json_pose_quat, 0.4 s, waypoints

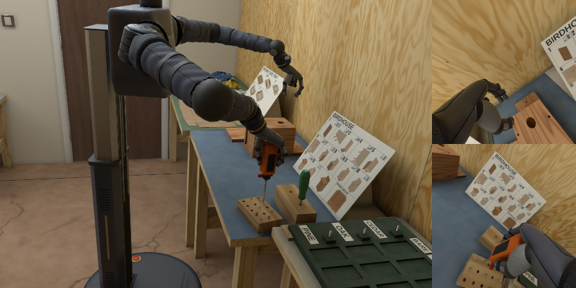R 463 -127 197, 0 1 -100, 93 37 0, 36, tips 16 22 124, 20 72 125, 4 72 125, -13 72 122, -28 68 109. L 601 434 287, -6 0 -100, -96 -27 6, 40, tips 15 -19 124, 24 -74 125, 7 -75 126, -10 -40 66, -22 -39 59. Base. Camera 329 -1260 723, -3 92 -39, 100 6 6
{"right": {"position": [0.463, -0.127, 0.197], "rotation": [0.002, -0.562, -0.827, -0.003], "gripper": 0.036, "thumb": [0.016, 0.022, 0.124], "index": [0.020, 0.072, 0.125], "middle": [0.004, 0.072, 0.125], "ring": [-0.013, 0.072, 0.122], "little": [-0.028, 0.068, 0.109]}, "left": {"position": [0.601, 0.434, 0.287], "rotation": [0.020, 0.798, -0.602, -0.024], "gripper": 0.040, "thumb": [0.015, -0.019, 0.124], "index": [0.024, -0.074, 0.125], "middle": [0.007, -0.075, 0.126], "ring": [-0.010, -0.040, 0.066], "little": [-0.022, -0.039, 0.059]}, "base": [0.000, 0.000, 0.000]}

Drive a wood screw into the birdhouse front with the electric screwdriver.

{"right": {"position": [0.463, -0.129, 0.204], "rotation": [0.002, -0.563, -0.827, -0.002], "gripper": 0.021, "thumb": [0.016, 0.057, 0.112], "index": [0.020, 0.050, 0.118], "middle": [0.005, 0.061, 0.121], "ring": [-0.012, 0.065, 0.120]}, "left": {"position": [0.601, 0.433, 0.286], "ring": [-0.010, -0.041, 0.066]}}
